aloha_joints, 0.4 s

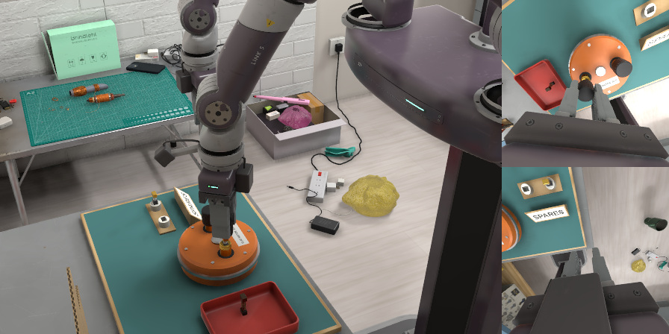R joints 12 29 31 105 0 15 -13, 391 -262 152, -1 0 -100, 1 -100 0, 26. L joints -23 42 33 76 0 28 167, 459 18 122, 1 -1 -100, -59 -81 0, 27. Torso joints 818. Base. Camera 717 758 755, -32 -77 -56, -92 39 -1
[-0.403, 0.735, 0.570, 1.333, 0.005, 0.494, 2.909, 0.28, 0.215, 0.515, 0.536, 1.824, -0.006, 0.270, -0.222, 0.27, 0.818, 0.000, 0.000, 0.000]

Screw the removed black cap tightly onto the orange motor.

[-0.407, 0.757, 0.570, 1.319, 0.005, 0.487, 2.913, 0.00, 0.216, 0.515, 0.536, 1.824, -0.006, 0.270, -0.223, 0.27, 0.818, 0.000, 0.000, 0.000]
